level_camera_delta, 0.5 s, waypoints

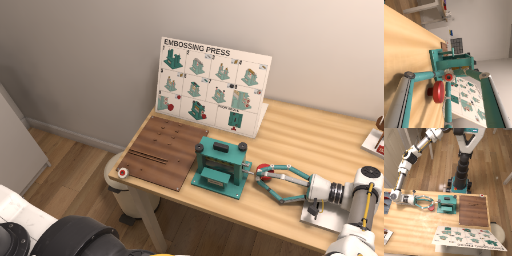R 138 885 558, -91 11 39, 16 -79 59, 27, tips 0 -18 197, 18 11 198, -17 11 198. Base. Camera 936, -7 75 66, 100 9 0

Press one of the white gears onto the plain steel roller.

R492502502501503501512t500529489i459474478m543476477 B500500500
